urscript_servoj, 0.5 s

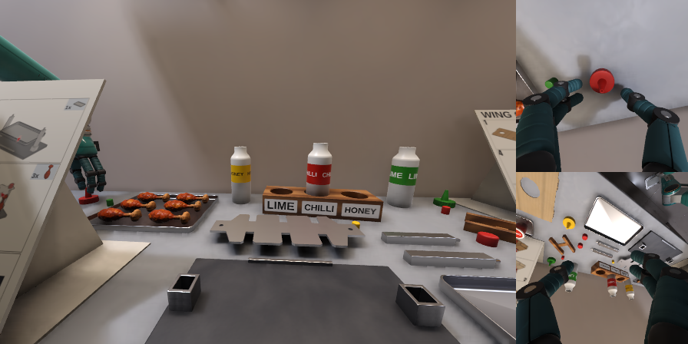R joints 94 87 -52 104 -64 81 68, 489 -237 251, 18 42 -89, -92 40 1, 82, tips 0 -50 145, 12 49 147, -12 49 147. L joints 109 111 -133 57 -51 68 59, 275 764 50, 1 -1 -100, -24 97 -1, 55, tips 0 36 146, 12 -36 147, -12 -36 147. Torso joints 444. Base. Head 37 11. Camera 179 56 189, 79 59 -19, 60 -80 0
servoj([1.6447, 1.5127, -0.9049, 1.8097, -1.1134, 1.4140, 1.1793]) # right
rq_move(89) # right
set_thumb([0.000, -0.050, 0.145]) # right
set_index([0.012, 0.049, 0.147]) # right
set_middle([-0.012, 0.049, 0.147]) # right
servoj([1.9033, 1.9357, -2.3152, 0.9985, -0.8917, 1.1866, 1.0212]) # left
rq_move(144) # left
set_thumb([0.000, 0.036, 0.146]) # left
set_index([0.012, -0.036, 0.147]) # left
set_middle([-0.012, -0.036, 0.147]) # left
set_torso([0.444])
set_base([0.000, 0.000, 0.0000])
set_head([0.6403, 0.1913])

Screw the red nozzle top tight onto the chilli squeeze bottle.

servoj([1.6455, 1.5117, -0.9052, 1.8094, -1.1142, 1.4145, 1.1803]) # right
servoj([1.8012, 1.8824, -2.3768, 1.0046, -0.7460, 1.0735, 0.9666]) # left
rq_move(182) # left
set_thumb([0.000, 0.025, 0.146]) # left
set_index([0.012, -0.027, 0.147]) # left
set_middle([-0.012, -0.026, 0.147]) # left
set_base([0.000, 0.000, 0.0001])
